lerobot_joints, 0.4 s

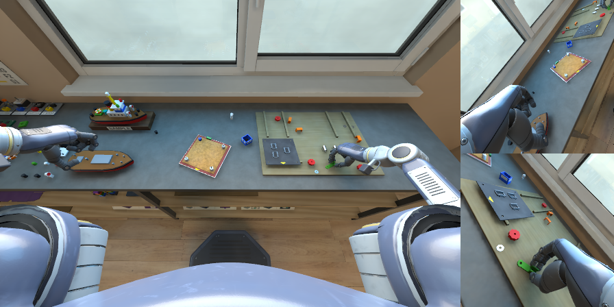R joints 92 68 -100 78 99 -47 -50, 443 -454 25, 2 1 -100, 90 44 2, 8, tips 15 34 124, 24 57 125, 6 57 125, -10 40 62, -21 40 56. L joints 102 64 -59 106 92 -94 -31, 344 419 232, 0 -1 -100, -88 48 0, 21, tips 17 -22 107, 17 -72 108, 6 -43 74, -10 -40 66, -21 -39 60. Torso joints 563. Base. Head 0 57. Camera 101 0 630, 54 0 -84, 0 -100 0
{"right_j1.pos": 92.1, "right_j2.pos": 68.0, "right_j3.pos": -100.1, "right_j4.pos": 78.2, "right_j5.pos": 99.1, "right_j6.pos": -47.5, "right_j7.pos": -50.3, "right_grip.pos": 9, "right_thumb_x.pos": 15.0, "right_thumb_y.pos": 34.1, "right_thumb_z.pos": 123.8, "right_index_x.pos": 24.2, "right_index_y.pos": 57.5, "right_index_z.pos": 125.1, "right_middle_x.pos": 6.0, "right_middle_y.pos": 57.3, "right_middle_z.pos": 125.2, "right_ring_x.pos": -9.6, "right_ring_y.pos": 39.9, "right_ring_z.pos": 61.7, "right_little_x.pos": -20.6, "right_little_y.pos": 39.5, "right_little_z.pos": 55.6, "left_j1.pos": 102.0, "left_j2.pos": 64.2, "left_j3.pos": -58.9, "left_j4.pos": 106.2, "left_j5.pos": 91.8, "left_j6.pos": -93.7, "left_j7.pos": -30.7, "left_grip.pos": 21, "left_thumb_x.pos": 17.0, "left_thumb_y.pos": -22.2, "left_thumb_z.pos": 106.6, "left_index_x.pos": 16.7, "left_index_y.pos": -72.0, "left_index_z.pos": 107.5, "left_middle_x.pos": 6.1, "left_middle_y.pos": -43.4, "left_middle_z.pos": 74.2, "left_ring_x.pos": -9.7, "left_ring_y.pos": -40.2, "left_ring_z.pos": 66.3, "left_little_x.pos": -21.4, "left_little_y.pos": -39.1, "left_little_z.pos": 59.7, "t1.pos": 562.9, "forward.pos": 0.0, "left.pos": 0.0, "turn_left.pos": 0.0, "pan.pos": 0.0, "tilt.pos": 57.3}

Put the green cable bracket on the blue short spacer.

{"right_j1.pos": 92.2, "right_j2.pos": 69.0, "right_j3.pos": -99.5, "right_j4.pos": 79.2, "right_j5.pos": 99.1, "right_j6.pos": -48.2, "right_j7.pos": -49.2, "right_grip.pos": 0, "right_thumb_x.pos": 18.1, "right_thumb_y.pos": 59.3, "right_thumb_z.pos": 113.6, "right_index_x.pos": 21.0, "right_index_y.pos": 43.7, "right_index_z.pos": 120.1, "right_middle_x.pos": 5.2, "right_middle_y.pos": 44.1, "right_middle_z.pos": 119.0, "right_ring_x.pos": -9.5, "right_ring_y.pos": 40.8, "right_ring_z.pos": 57.1, "right_little_x.pos": -20.9, "right_little_y.pos": 40.3, "right_little_z.pos": 52.5, "left_j1.pos": 102.0, "left_j2.pos": 64.2, "left_j3.pos": -58.9, "left_j4.pos": 106.1, "left_j5.pos": 91.8, "left_j6.pos": -93.7, "left_j7.pos": -30.8, "left_grip.pos": 22, "left_thumb_x.pos": 17.3, "left_thumb_y.pos": -22.5, "left_thumb_z.pos": 106.7, "left_index_x.pos": 16.7, "left_index_y.pos": -72.1, "left_index_z.pos": 107.6, "left_middle_x.pos": 6.1, "left_middle_y.pos": -43.2, "left_middle_z.pos": 74.7, "left_ring_x.pos": -9.8, "left_ring_y.pos": -40.5, "left_ring_z.pos": 66.7, "left_little_x.pos": -21.1, "left_little_y.pos": -38.4, "left_little_z.pos": 58.9, "t1.pos": 562.9, "forward.pos": 0.0, "left.pos": -0.1, "turn_left.pos": 0.0, "pan.pos": 0.0, "tilt.pos": 57.3}
